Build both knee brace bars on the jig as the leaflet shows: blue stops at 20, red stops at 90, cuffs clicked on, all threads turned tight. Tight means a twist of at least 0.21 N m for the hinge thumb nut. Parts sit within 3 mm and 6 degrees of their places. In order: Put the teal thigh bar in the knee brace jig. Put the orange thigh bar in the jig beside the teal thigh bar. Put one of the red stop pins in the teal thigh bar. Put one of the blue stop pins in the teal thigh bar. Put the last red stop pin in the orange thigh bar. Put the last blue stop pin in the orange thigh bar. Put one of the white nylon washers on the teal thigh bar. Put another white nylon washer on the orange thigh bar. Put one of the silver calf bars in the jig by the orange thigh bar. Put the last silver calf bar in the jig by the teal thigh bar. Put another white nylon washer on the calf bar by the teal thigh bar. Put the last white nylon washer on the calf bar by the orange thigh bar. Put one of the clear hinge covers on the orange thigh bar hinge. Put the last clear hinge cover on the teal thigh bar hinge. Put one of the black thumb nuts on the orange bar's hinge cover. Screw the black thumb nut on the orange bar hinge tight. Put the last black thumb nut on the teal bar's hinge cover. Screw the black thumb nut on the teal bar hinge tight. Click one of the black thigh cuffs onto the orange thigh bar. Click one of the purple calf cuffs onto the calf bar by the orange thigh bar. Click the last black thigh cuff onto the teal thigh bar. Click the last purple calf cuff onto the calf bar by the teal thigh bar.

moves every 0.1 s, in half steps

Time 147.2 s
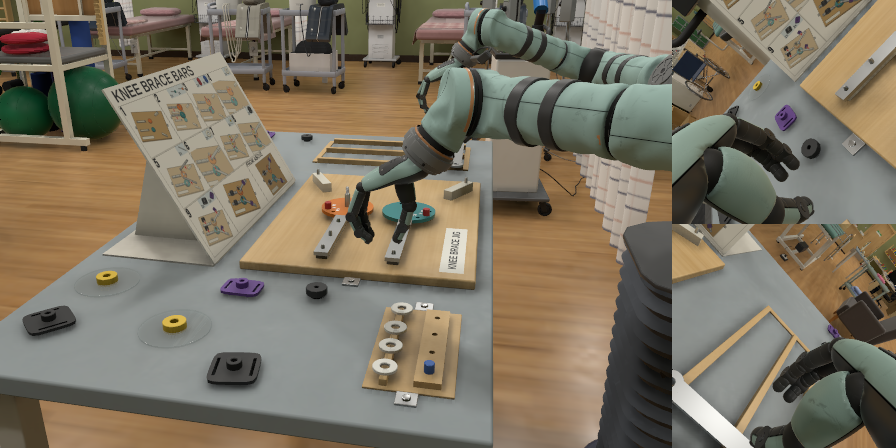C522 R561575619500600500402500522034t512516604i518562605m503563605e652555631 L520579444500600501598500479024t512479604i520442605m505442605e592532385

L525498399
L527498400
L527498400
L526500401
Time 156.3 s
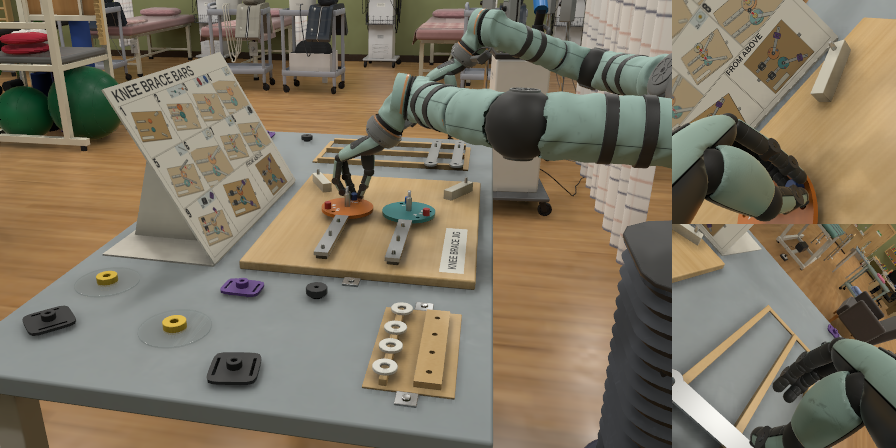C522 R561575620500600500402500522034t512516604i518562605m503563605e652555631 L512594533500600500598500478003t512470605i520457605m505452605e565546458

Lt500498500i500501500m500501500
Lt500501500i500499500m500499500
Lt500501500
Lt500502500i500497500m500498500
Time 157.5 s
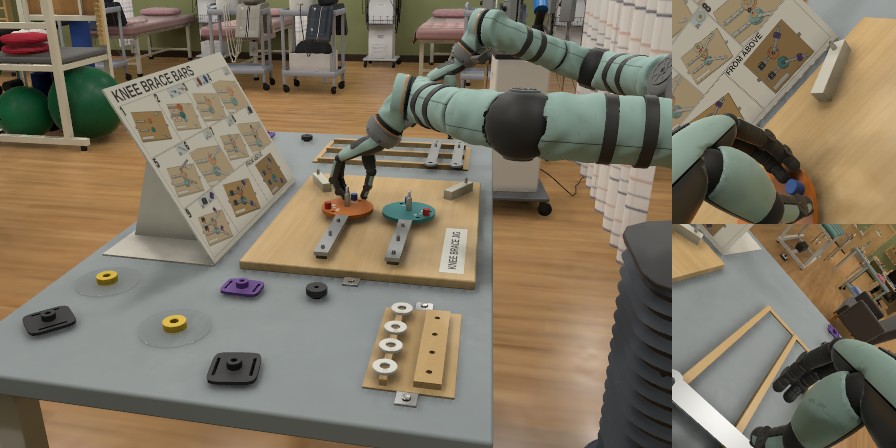C522 R561575620500600500402500522034t512516604i518562605m503563605e652555631 L512594533500600500598500478021t512477605i520444605m506444606e565546458

L502472499
L501450496
L504434486
L507432475t501501500i500499500m500498500
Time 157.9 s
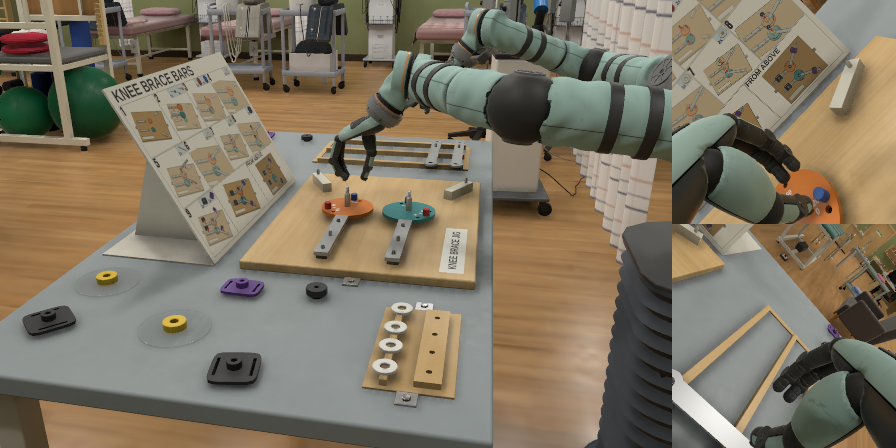C522 R561575620500600500402500522034t512516604i518562605m503563605e652555631 L512584531500600500598500478020t512477605i520444605m506445606e565540457

L509452451t501507500i500493500m500492500
L511474426t500509500i500492500m500491500
L514488409500500500500i500493500
L515494398
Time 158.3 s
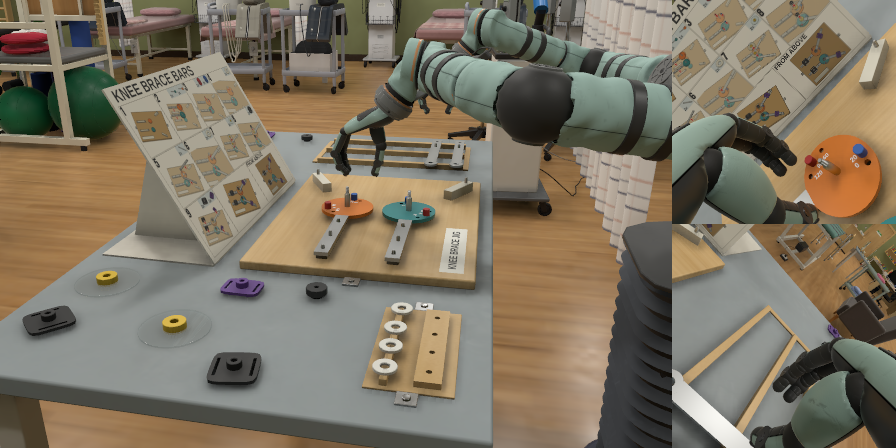C522 R561575620500600500402500522034t512516604i518562605m503563605e652555631 L515579515499600501598501478036t512485605i520436605m506436606e564536441

L516498395e511492406
L515498396498498499500
L517498397
L518500395500500500500
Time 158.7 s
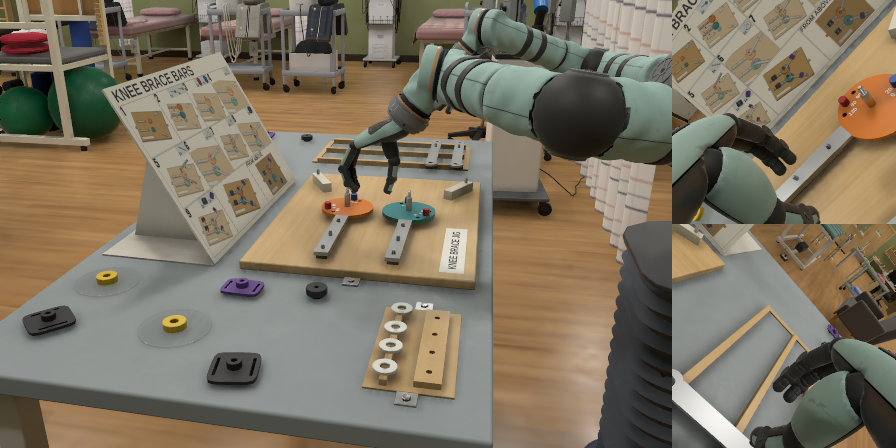C522 R561575620500600500402500522034t512516604i518562605m503563605e653555631 L518579492498600500598502478038t512486605i520436605m506435606e568534419

L516498395
L514498394
L516498395
L515498396
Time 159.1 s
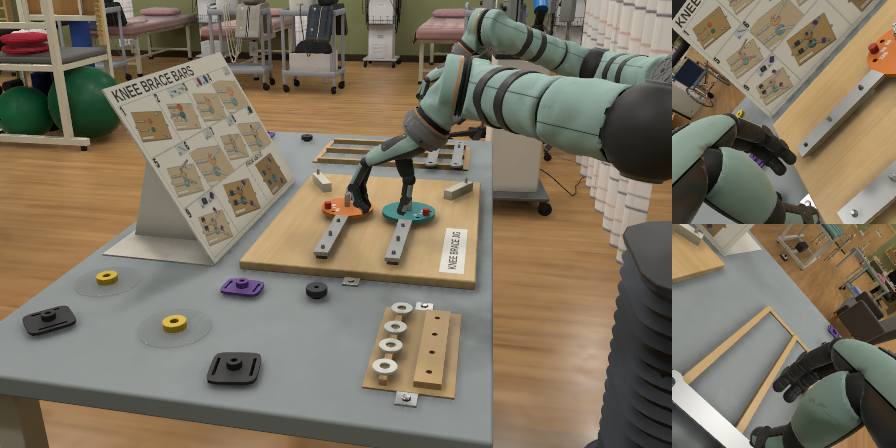C522 R561575619500600500402500522034t512516604i518562605m503563605e652555631 L521578469498600501598503478038t512486605i520436605m506435606e578534399

L515498396500500500500
L515500398
L516504401
L514512409
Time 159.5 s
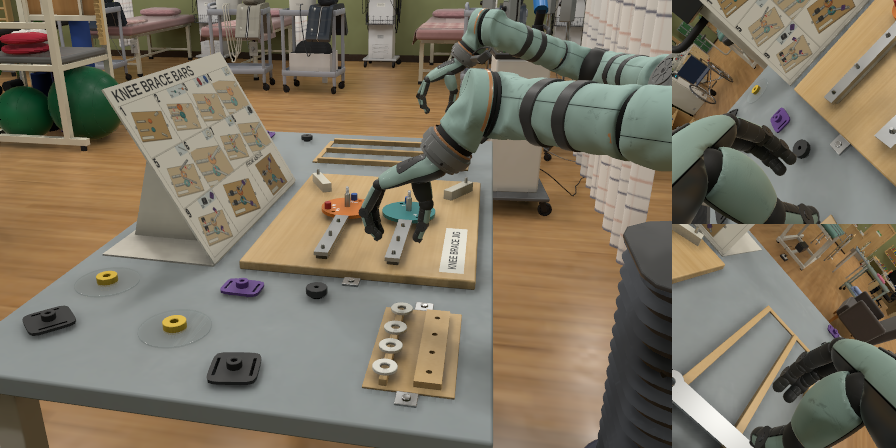C522 R561575619500600500402500522034t512516604i518562605m503563605e652555631 L524580447497600501598503478038t512486605i520436605m506435606e593532384

L510534430
L508552455
L504552476499498502500
L502542492
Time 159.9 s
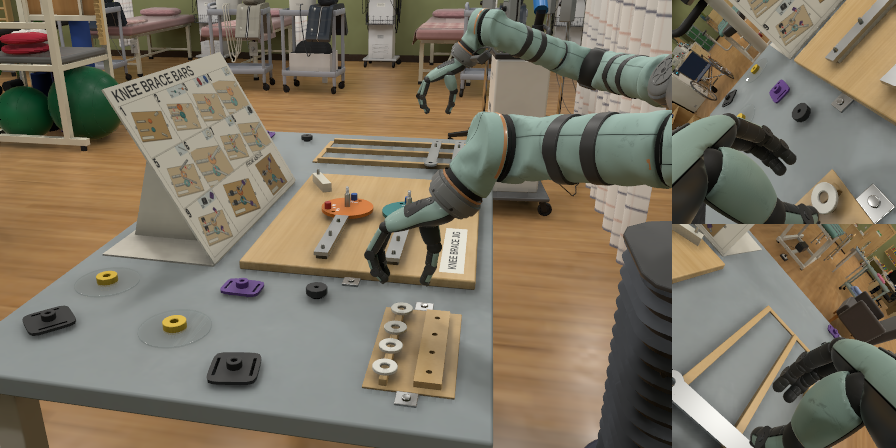C522 R561575619500600500402500522034t512516604i518562605m503563605e652555631 L525591438497600501598503479038t512486605i520436605m506435606e600533379

L502524499
hold
hold
hold
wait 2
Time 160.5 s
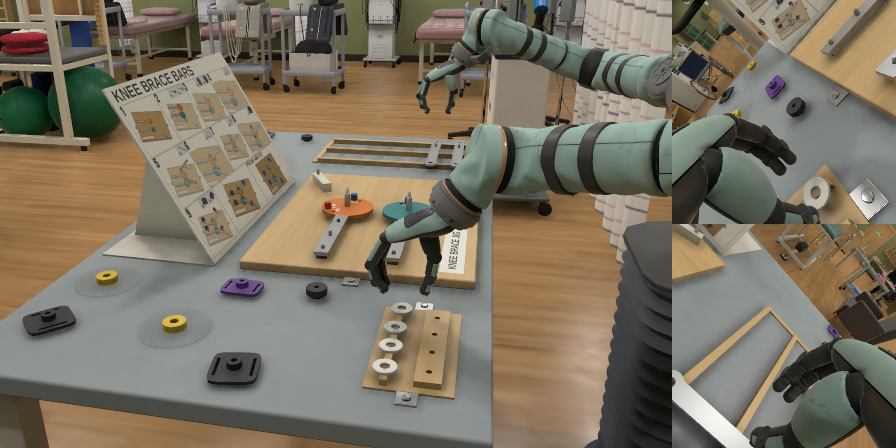C522 R561575619500600500402500522034t512516604i518562605m503563605e652555631 L526593438497600501598503479038t512486605i520436605m506435606e600534379

L501496502
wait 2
L502498501
hold
L502500501
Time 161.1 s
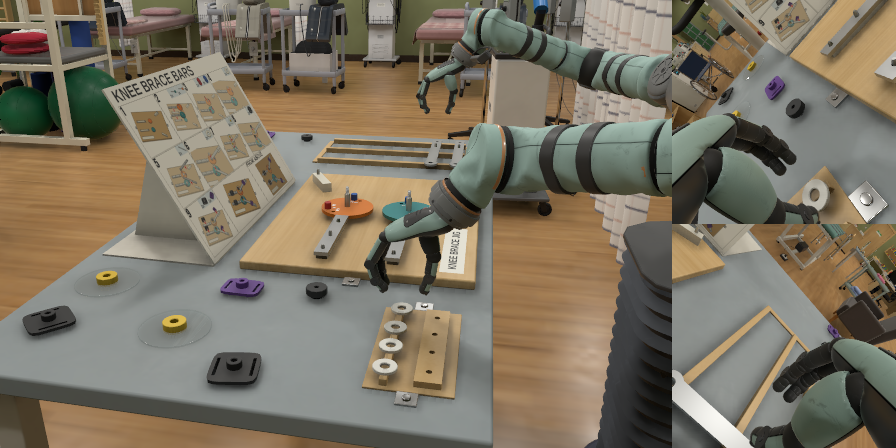C522 R561575619500600500402500522034t512516604i518562605m503563605e652555631 L525593439497600501598503479038t512486605i520436605m506435606e599534379

L502514499
L501530498
L500532500500502500500
L502526499
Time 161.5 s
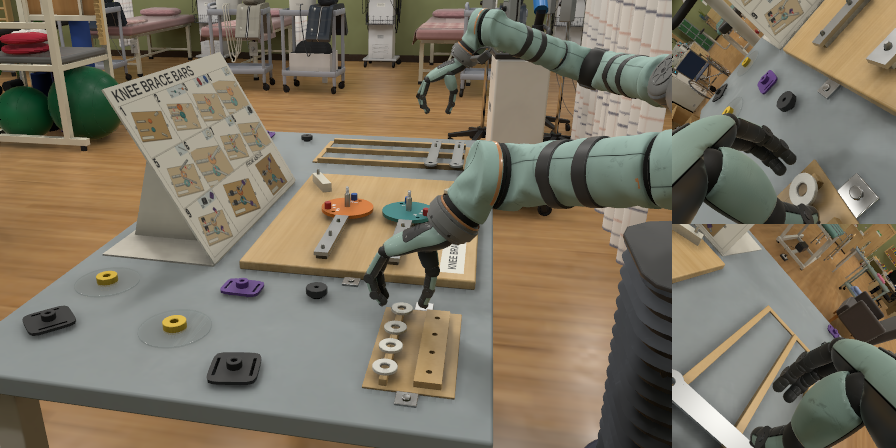C522 R561575619500600500402500522034t512516604i518562605m503563605e652555631 L525598439497600501598503478038t512486605i520436605m506435606e598536379

L502512499500500500500
L502502499
hold
Lt500496500i500503500m500504500
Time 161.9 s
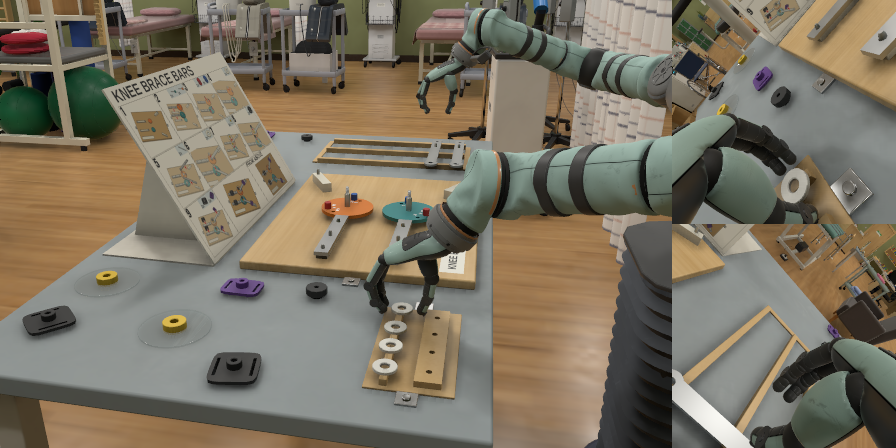C522 R561575619500600500402500522034t512516604i518562605m503563605e652555631 L525600438497600501598503478037t512485605i520436605m506435606e598536379

Lt500494500i500505500m500506500
Lt500493500i500505500
Lt500494500i500505500m500506500
Lt500495500i500505500m500506500
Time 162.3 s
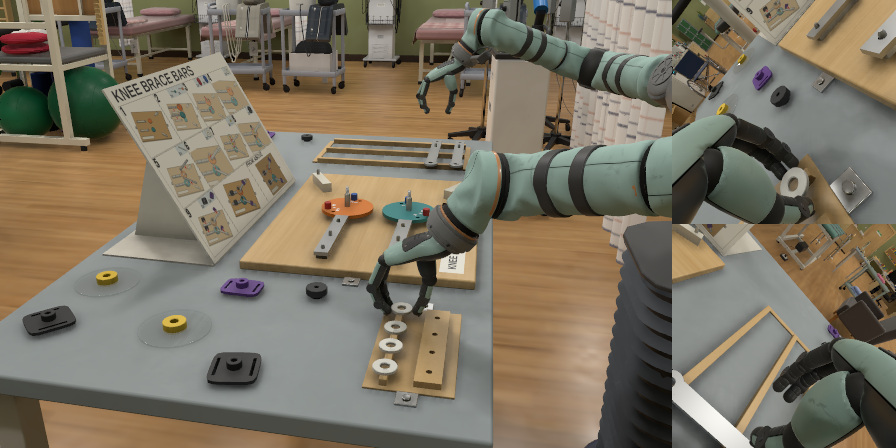C522 R561575619500600500402500522034t512516604i518562605m503563605e652555631 L525600438497600501598503478024t513478605i520441605m506442606e598537379

Lt500500499i500505500m500501500
Li500505500
Lt500495499i500501500m500504499
Lt501489498i499502499m499506498
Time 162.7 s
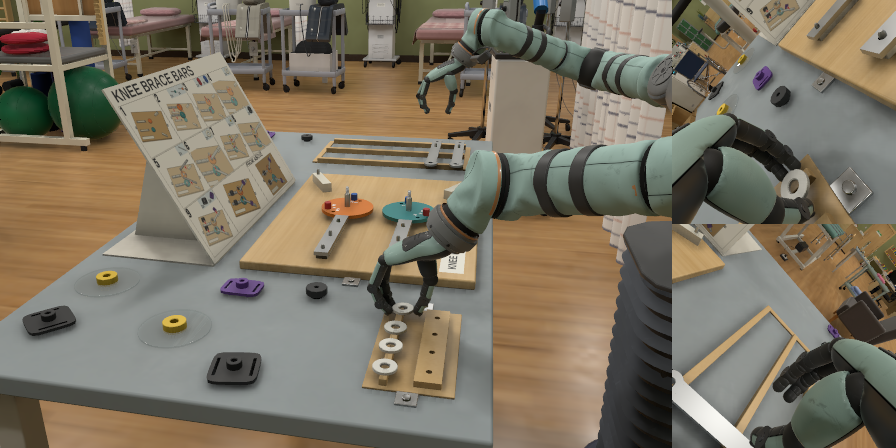C522 R561575619500600500402500522034t512516604i518562605m503563605e652555631 L525600438497600501598503478023t512479605i520444606m506443606e598537379

hold
L502494501
L502474501i500503499
L501450502
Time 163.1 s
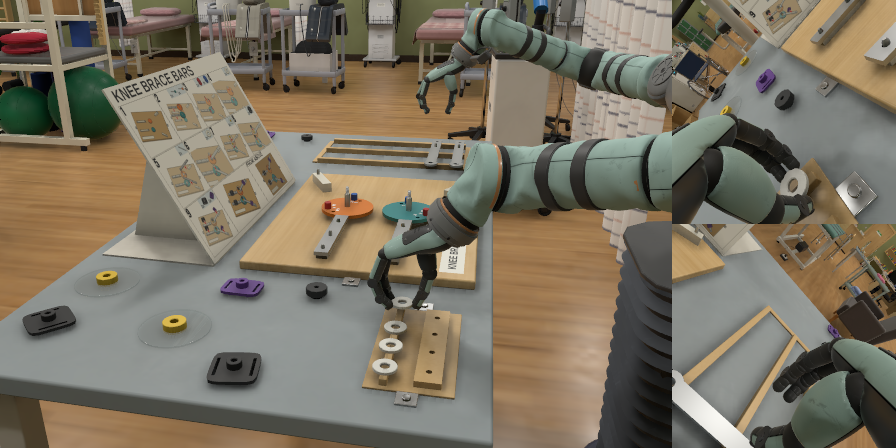C522 R561575619500600500402500522034t512516604i518562605m503563605e652555631 L525597438497600500598503478022t513478605i520444605m505443606e598536379

L504426516e500474506
L506416531
L508428556m500506498
L510448577501500498500t500490498
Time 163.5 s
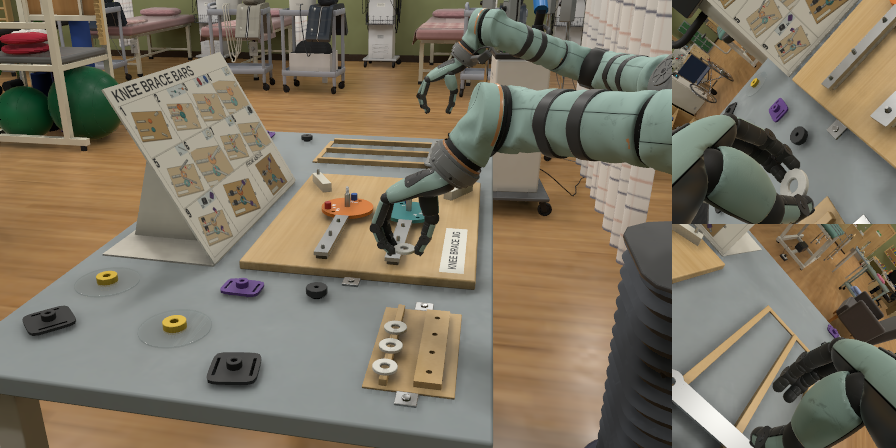C522 R561575619500600500403500522034t512516604i518562605m503563605e652555631 L526581448497600501598503478022t513478605i520444605m505443606e597531382

L513470590t500489498i499504500
L513486597t500489497i499504499m500507498
L515494599501500498500
L515496599
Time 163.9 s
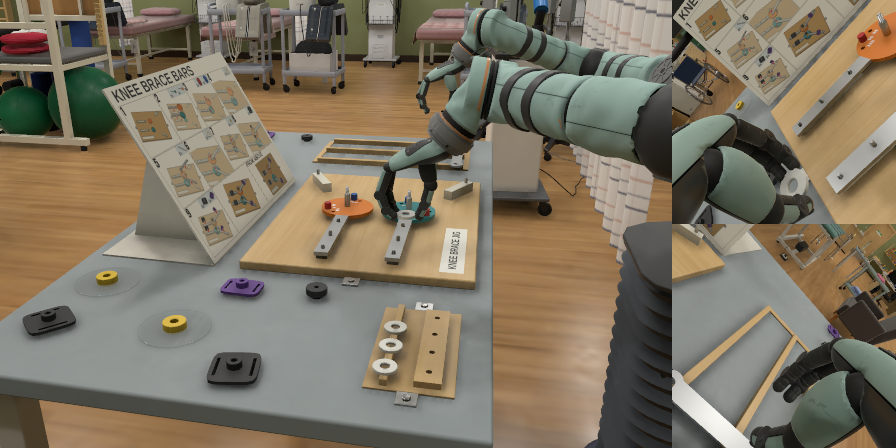C522 R561575619500600500403500522034t512516604i518562605m503563605e652555631 L529579470499600501598501479021t513477605i520444605m505443606e583532393

L515496599500500500500
L515498599
L515498599500500500500
L515498597
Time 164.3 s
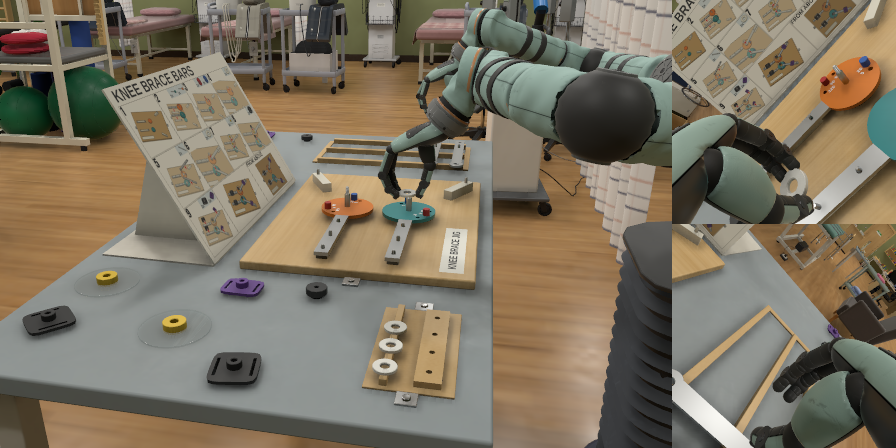C522 R561575620500600500403500522034t512516604i518562605m503563605e652555631 L531579490499600500598501479021t513477605i520444605m505443606e571533411

L515498597e467496593
L515496597501500498500e475492595
L514496587
L512500572
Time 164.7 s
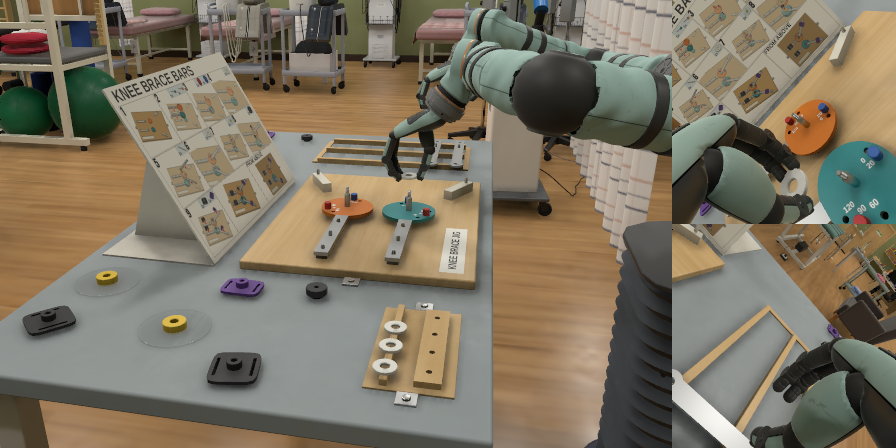C522 R561575620500600500403500522034t512516604i518562605m503563605e652555631 L534579511500600499598499479021t513477605i520444605m505443606e566531431

L508512546
L504520522
L502514507
hold
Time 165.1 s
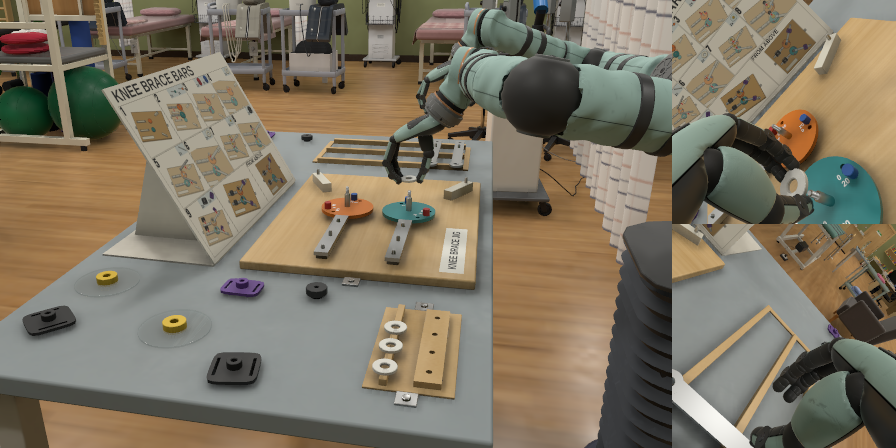C522 R561575620500600500402500522034t512516604i518562605m503563605e652555631 L535583518500600499598500479021t513477605i520444605m505443606e564533438

hold
hold
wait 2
L503498495
hold
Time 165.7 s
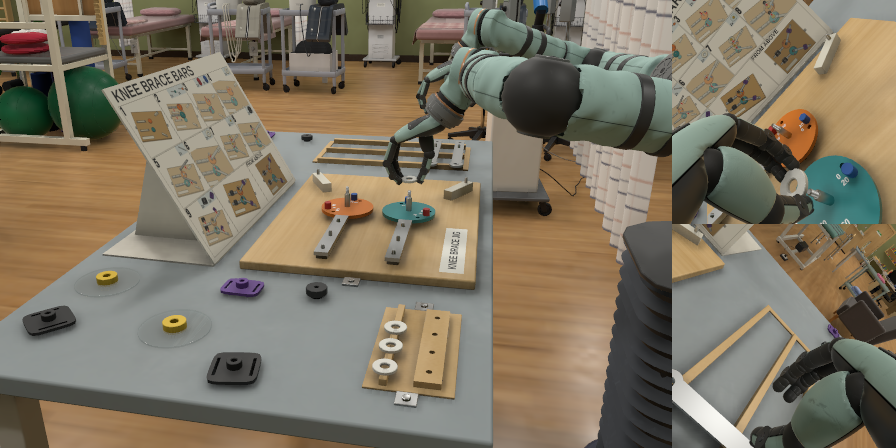C522 R561575620500600500402500522034t512516604i518562605m503563605e652555631 L535583518500600500598500479021t513477605i520444605m505443606e564533438

hold
L501496498
hold
L502498499
L502508499498500506500
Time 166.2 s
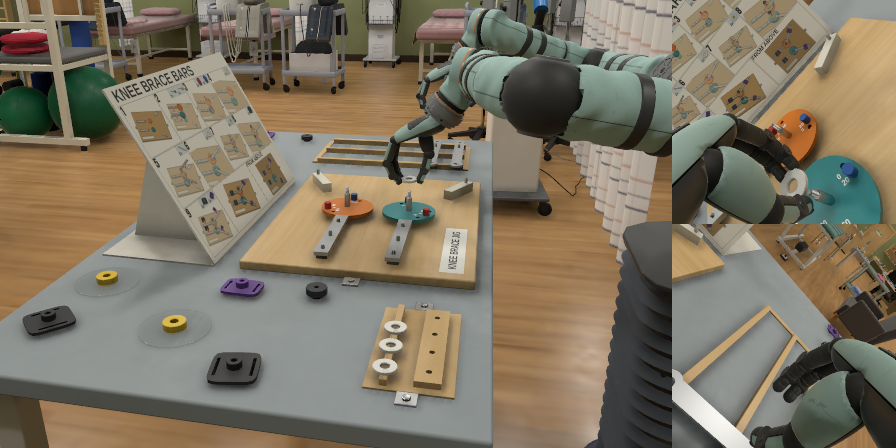C522 R561575620500600500402500522034t512516604i518562605m503563605e652555631 L535583518500600500598500479021t513477605i520444605m505443606e564533438

L504520499495500511500
L504522501
L502520501
L501520498499500502500
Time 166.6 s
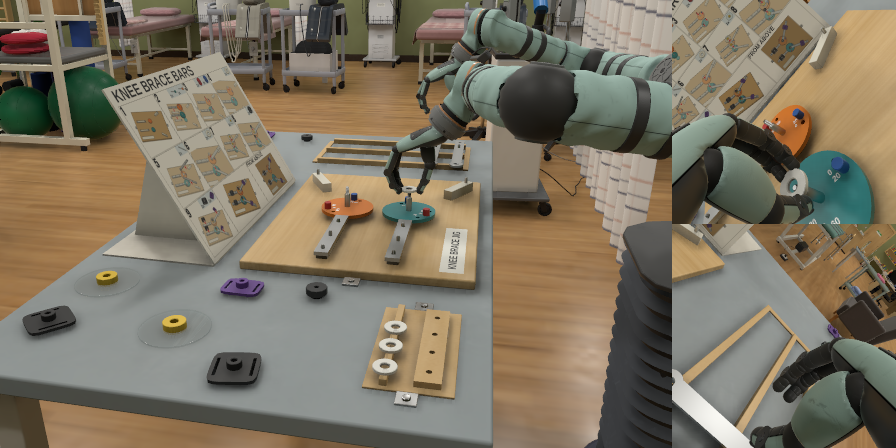C522 R561575620500600500402500522034t512516604i518562605m503563605e652555631 L535587519496600497598504479021t513477605i520444605m505443606e564535440

L501524496t499489498m500507497
L503526497
L502524499
L502514499
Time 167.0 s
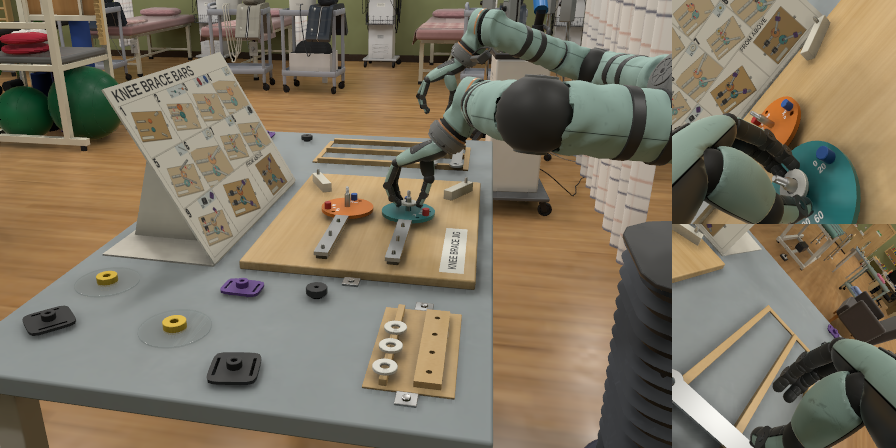C522 R561575620500600500402500522034t512516604i518562605m503563605e652555631 L535594518495600497598505479021t511478605i520444605m505443606e563539440

hold
hold
hold
Lt500494499i500502500m500504499
Lt500501500i500501500m500501500
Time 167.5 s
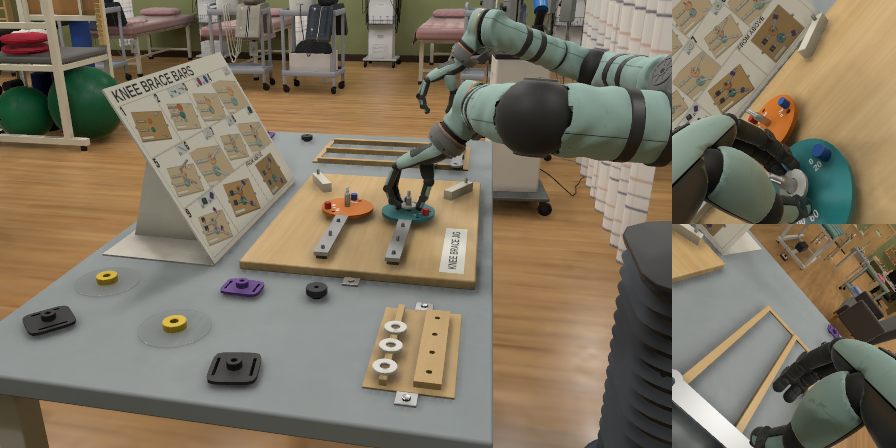C522 R561575620500600500402500522034t512516604i518562605m503563605e652555631 L535595518495600497598505479022t511478605i520444605m505443606e563539440

Li500499500m500499500
Lt500502500i500498500m500498500
Lt500502500i500497500m500498500
Lt500503500i500497500m500497500
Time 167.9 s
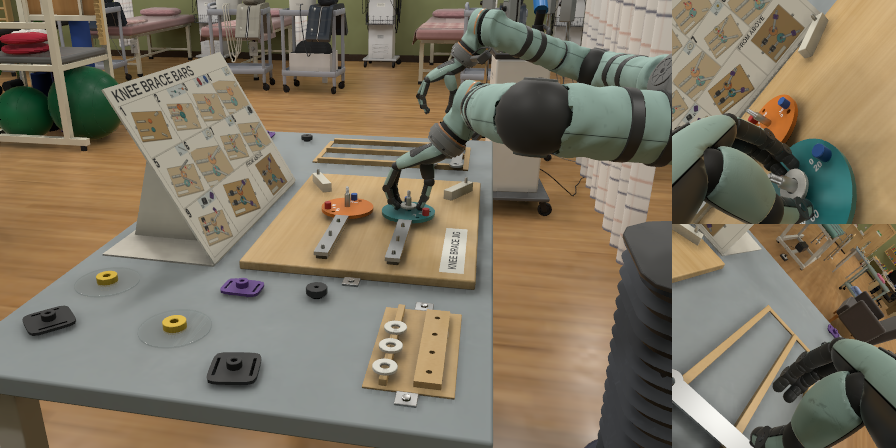C522 R561575620500600500402500522034t512516604i518562605m503563605e652555631 L535595518495600497598504479026t511480605i520442605m505441606e563539440

Lt501507499i500495500m500495499
Lm500497499
Lt502506499
Lt501501500
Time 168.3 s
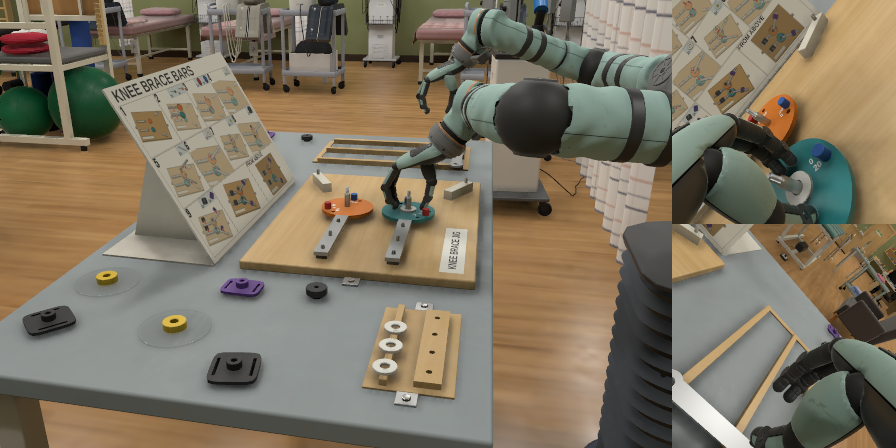C522 R561575620500600500402500522034t512516604i518562605m503563605e652555631 L535595518495600497598504479036t512486604i520438605m505437605e563539440

L501482498t501499500
L501458498t500498500
L501438490
L499430479
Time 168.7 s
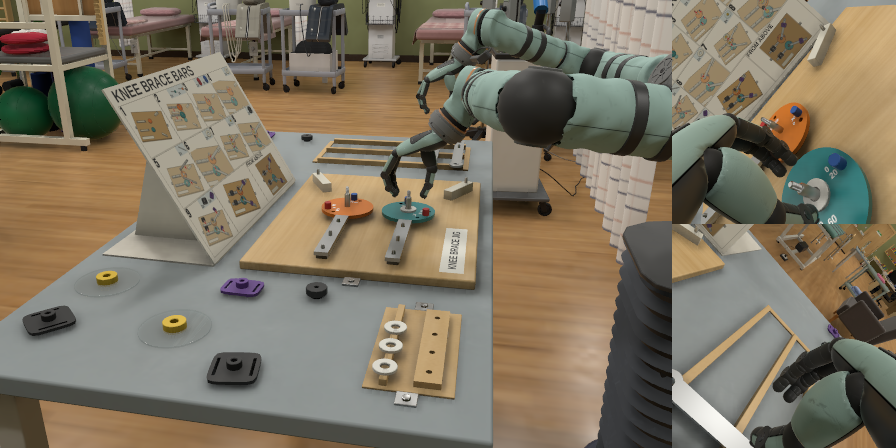C522 R561575620500600500402500522034t512516604i518562605m503563605e652555631 L535587518495600497598505479035t513485604i520437605m505437605e564535439

L497442458t500501500i500498500m500498500
L490466429
L486484407501500498500
L486494397
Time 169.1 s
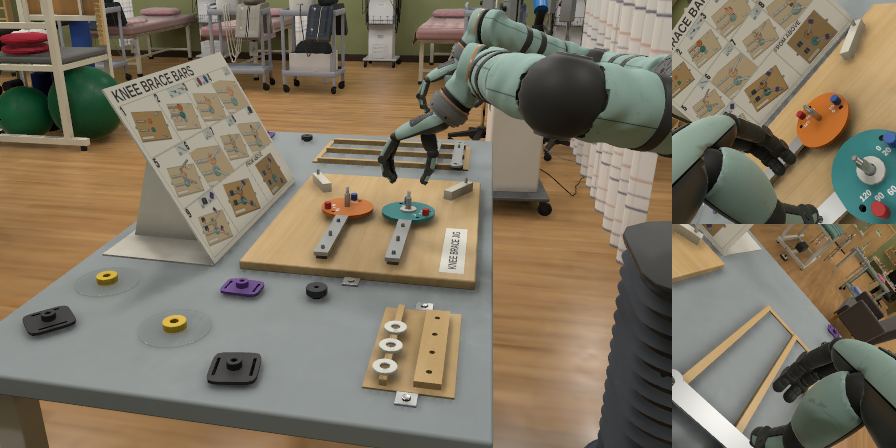C522 R561575620500600500402500522034t512516604i518562605m503563605e652555631 L533579504495600498598505479037t513485604i520436605m505436605e567531425

L485498393501500498500
L486498391
L486498391501500498500
L483498392
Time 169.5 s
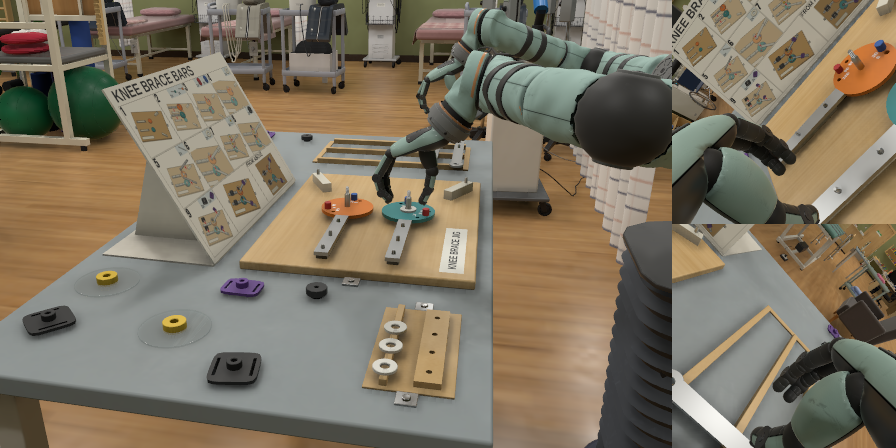C522 R561575620500600500402500522034t512516604i518562605m503563605e652555631 L530579483496600498598504478038t513486604i520435605m505435605e576532403

L483498392
L485498393
L485498393502500499500
L486496391
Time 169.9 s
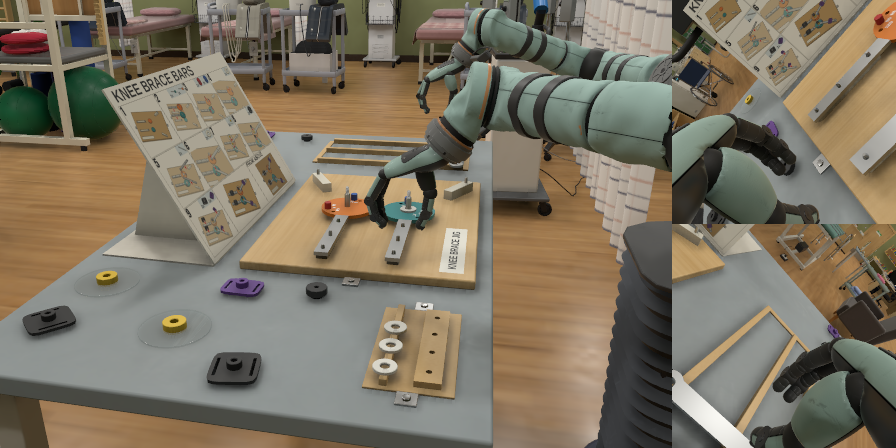C522 R561575619500600500402500522034t512516604i518562605m503563605e652555631 L526579456496600500598503478038t513486604i520435605m505435605e590532387

L486498391
L485498394
L485500394
L484504396
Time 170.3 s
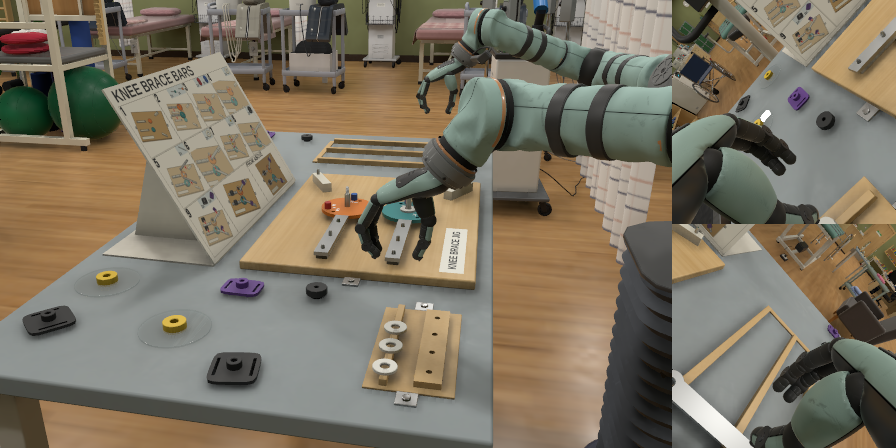C522 R561575619500600500402500522034t512516604i518562605m503563605e652555631 L522579432497600500598503478038t513486604i520435605m505435605e603530378

L486518411501500498500
L493542434
L496554460
L500552484
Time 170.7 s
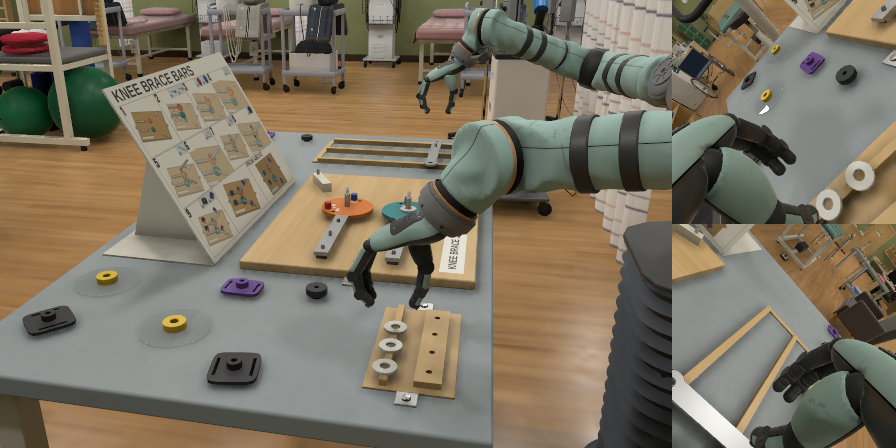C522 R561575619500600500402500522034t512516604i518562605m503563605e652555631 L520586417498600501598502478038t513486604i520435605m505435605e607530375

L503536497
L502514501
hold
hold
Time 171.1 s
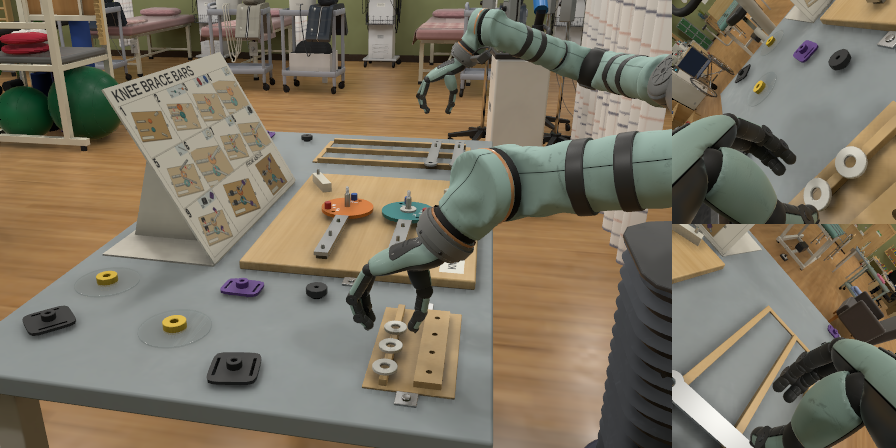C522 R561575619500600500402500522034t512516604i518562605m503563605e652555631 L520593416498600500598503478038t513486604i520435605m505435605e607531375

hold
hold
L501496502
hold
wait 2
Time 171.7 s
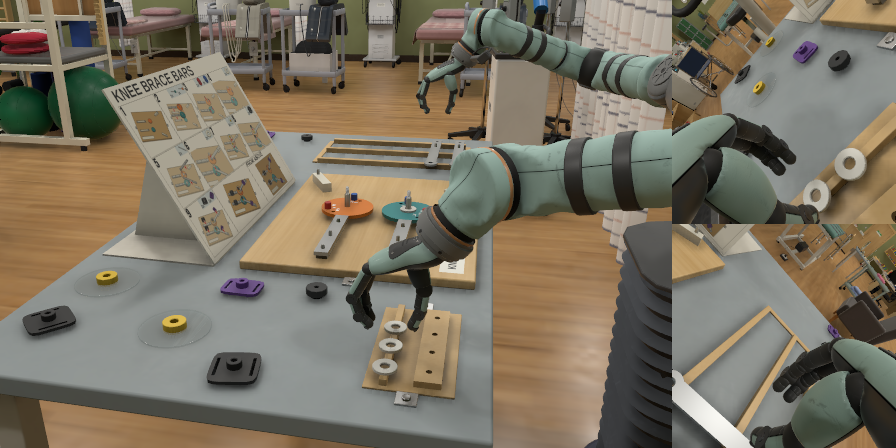C522 R561575619500600500402500522034t512516604i518562605m503563605e652555631 L520593417498600500598502478038t513486604i520435605m505435605e607531376

L504514501501498502500
L504530501
L504532499
L502526499
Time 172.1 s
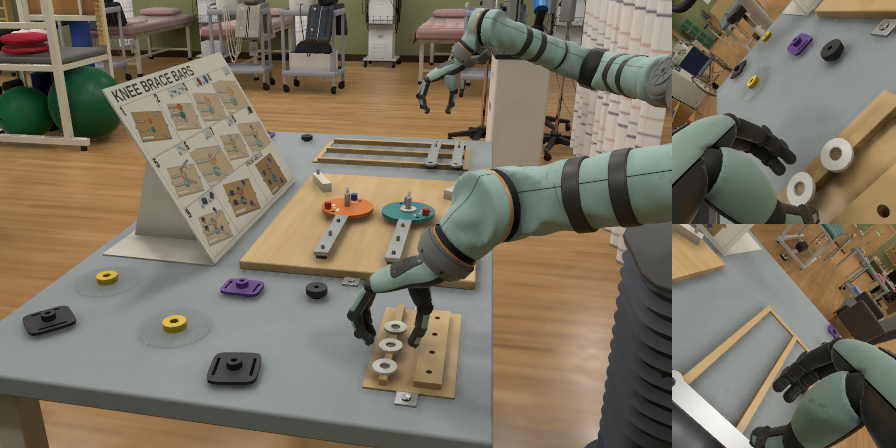C522 R561575619500600500402500522034t512516604i518562605m503563605e652555631 L520599417497600501598503479038t513486604i520435605m505435605e606533376

L502514501
hold
hold
Lt500497500i500503500m500503500
Lt500495500i500505500m500505500
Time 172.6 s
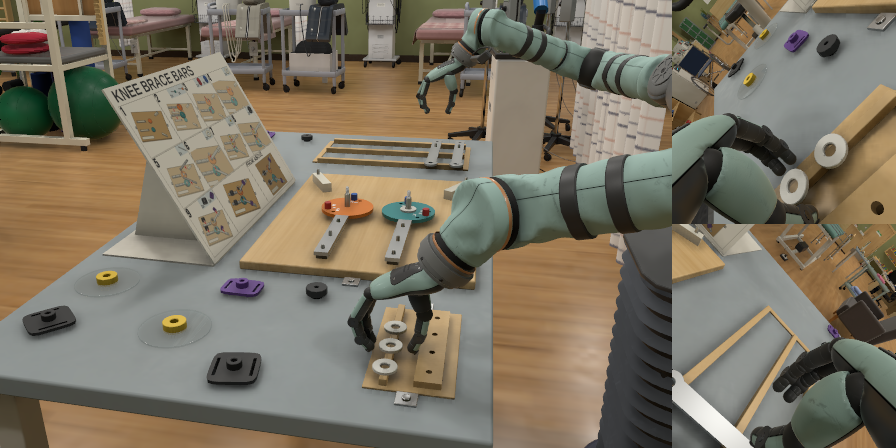C522 R561575619500600500402500522034t512516604i518562605m503563605e652555631 L520600417497600501598504479036t513485604i520437605m505437605e605534376

hold
Lt500496500i500505500m500505500
Lt500497500i500505500m500505500
Lt500497500i500505500m500505500
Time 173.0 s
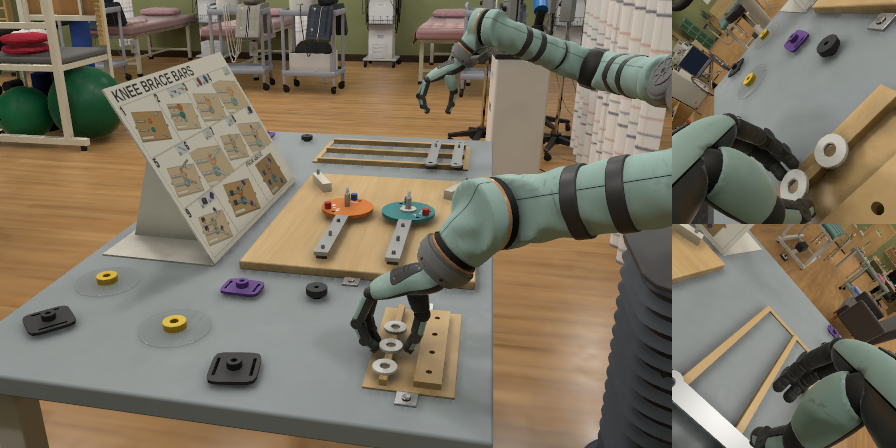C522 R561575619500600500402500522034t512516604i518562605m503563605e652555631 L520600417497600501598504479025t513480604i520443605m505442605e605534376

Lt500497500i500505500m500505500
Lt500501500i500505500m500499500
Lt500499500i500501500m500501500
Lt500494499i499501499m500503499
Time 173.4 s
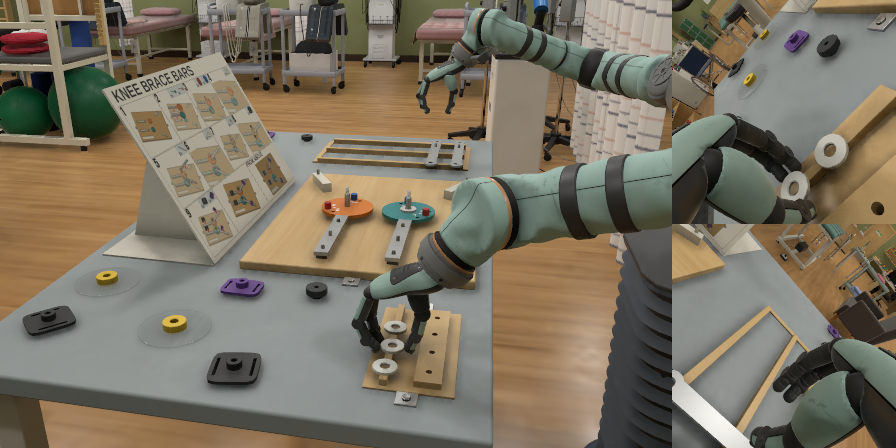C522 R561575619500600500402500522034t512516604i518562605m503563605e652555631 L520600417497600501598504479024t513481605i520446606m505444605e605534376

Lt501490498i499502499m500505498
Lt501492499m500503499
L502492499m500504499
L502472501t500493499i500504499
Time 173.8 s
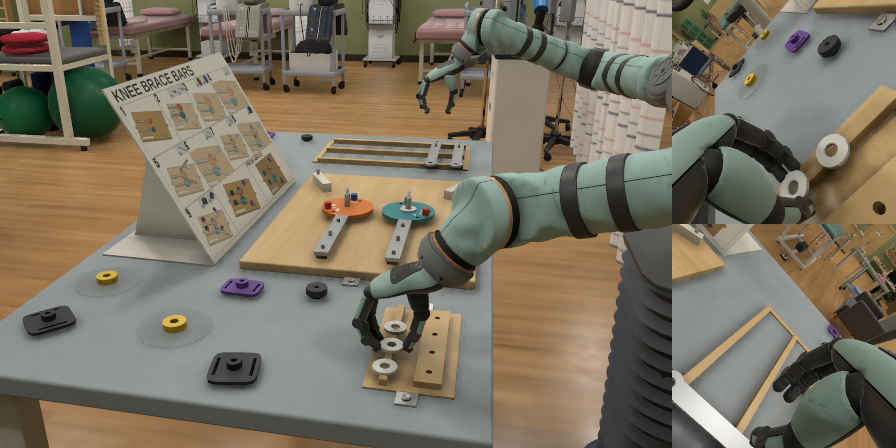C522 R561575619500600500402500522034t512516604i518562605m503563605e652555631 L520600417497600501598504479022t513479604i520445605m505444605e605533376

L503446505
L502426517
L499416533500502500500t500492498
L495428559e473490517
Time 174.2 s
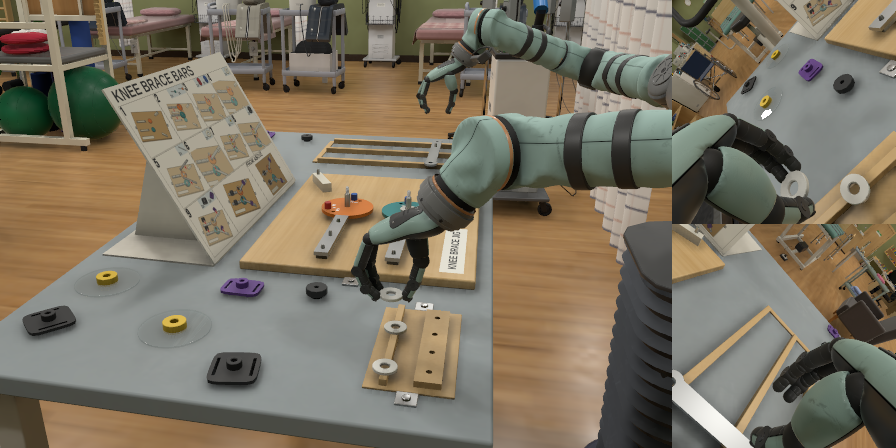C522 R561575619500600500403500522034t512516604i518562605m503563605e652555631 L520584422496600501598504478022t513479605i520446605m506444606e606530376

L492448583501504498500m500505498e452500526
L491470597501506498500e439512533
L492490601500506500500t501492498e433514542
L491494603500504500500t501491498
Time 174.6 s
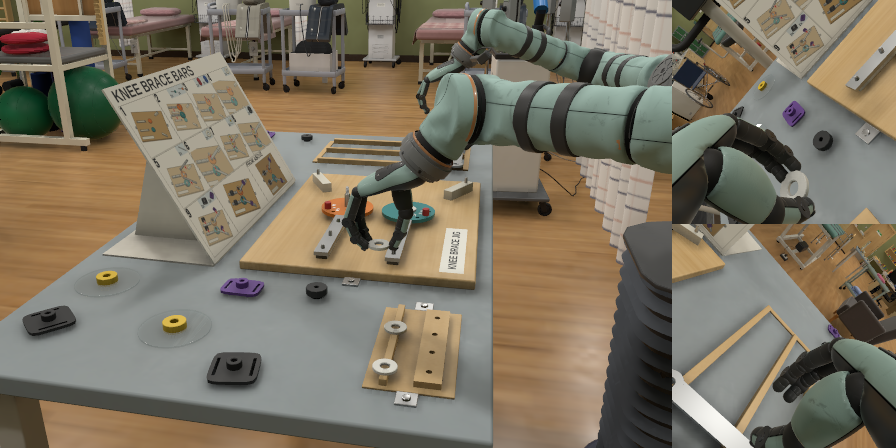C522 R561575619500600500402500522034t512516604i518562605m503563605e652555631 L517579444498600501597502475022t513479604i520446605m506444605e595531383

L491496603500504500500t501490498i499504499
L491498603500506500500
L493496604500506500500
L493496604500504500500
